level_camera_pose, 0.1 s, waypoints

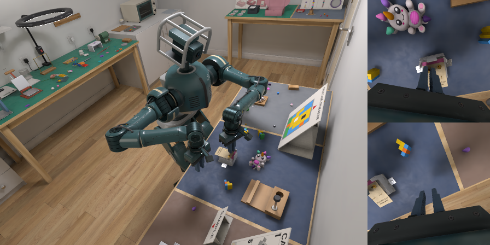R -30 773 606, 1 100 0, -71 0 -71, 17. L 125 800 715, 1 100 0, -84 0 -55, 6. Base. Camera 859, -8 64 76, 99 13 0
R492693401501600500429500429017 L531700429501600500416500445006 B500500500

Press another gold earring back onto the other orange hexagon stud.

R493693402500600500430500429017 L531700429501600500416500445000 B499500500
